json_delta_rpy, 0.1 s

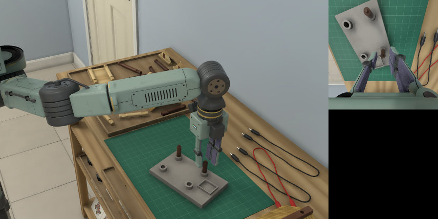R 641 -486 76, 0 0 -100, 100 1 0, 30. Base. Camera 159 -1139 779, 39 73 -56, 88 -47 1

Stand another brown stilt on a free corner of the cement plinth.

{"arm": {"position": {"x": 6.6, "y": 10.2, "z": 9.1}}}
